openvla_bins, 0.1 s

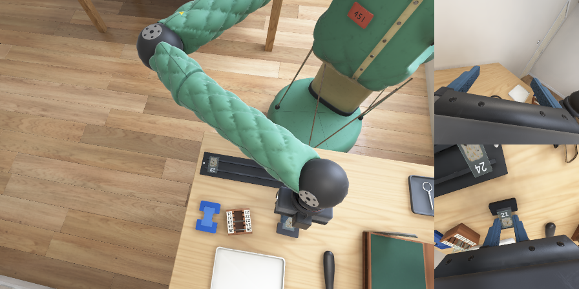R 184 187 610, 0 56 83, 97 20 -13, 26. L 370 300 325, -90 44 -3, -44 -89 15, 110. Camera 675, -6 -34 -94

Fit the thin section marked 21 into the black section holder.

128 129 129 128 128 128 47 128 128 128 128 128 128 255
